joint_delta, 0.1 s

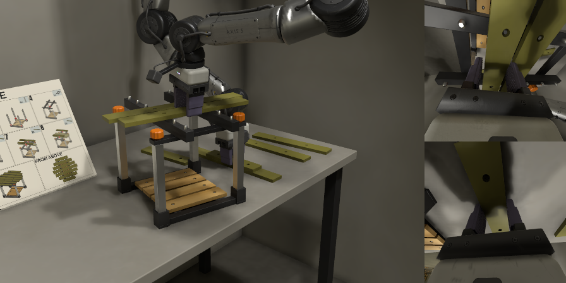R joints 7 2 -105 61 8 -58 14, 33 40 765, 0 0 -100, -100 4 0, 41. L joints 30 38 -80 113 41 -76 -123, 297 119 998, -5 -12 -99, -27 -95 13, 47. Torso joints 652. Base. Camera 1087 901 1317, -70 -63 -35, -66 75 -1

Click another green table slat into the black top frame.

R500501500501500500500491 L503493495505485479514509 B500500500
